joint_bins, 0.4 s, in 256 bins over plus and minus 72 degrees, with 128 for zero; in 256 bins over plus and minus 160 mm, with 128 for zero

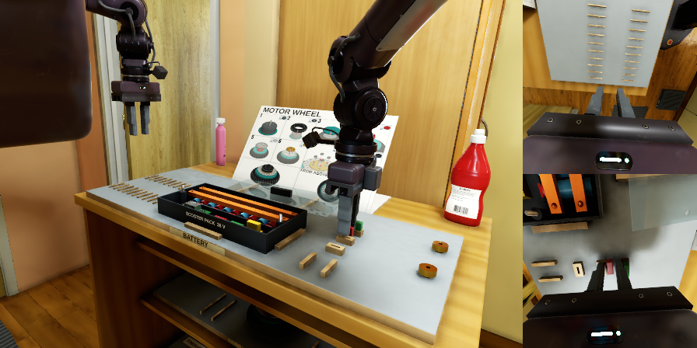R joints 103 38 -124 94 -63 8 54, 507 -218 42, 1 0 -100, 100 2 1, 19. L joints 125 59 -130 102 -78 15 39, 471 343 157, -1 0 -100, -100 -1 1, 23. Torso joints 804. Base. Camera -25 -410 280, 78 57 -26, 59 -80 3

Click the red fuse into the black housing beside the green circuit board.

128 128 128 128 128 128 128 1 128 128 128 128 128 128 128 54 128 128 128 128
